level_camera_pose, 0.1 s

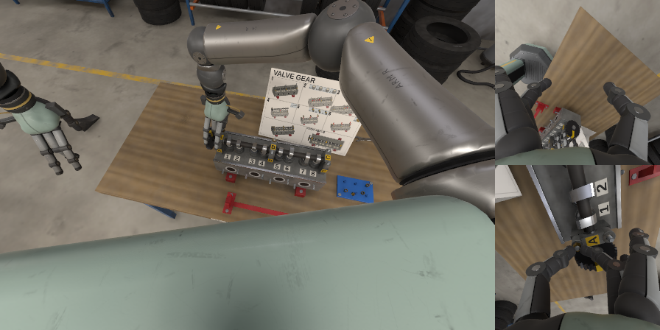R -95 580 441, 0 100 -1, -42 -1 -91, 6, tips 0 -12 143, 23 83 143, 0 11 145, -23 79 145. L -503 469 310, -1 100 0, -29 0 96, 83, tips 0 52 145, 23 -102 130, 0 -49 146, -23 -102 129. Base. Camera 784, 0 90 44, 100 0 0
R476645360500600499458499409006t500500500i500500500m500500500r500500500 L374617328499600500471500596083t500500500i500500500m500500500r500500500 B500500500

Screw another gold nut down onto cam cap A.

R476646360500600500459500409012t500496500m500504500r500499500 L374617328499600500471500596084r500501501
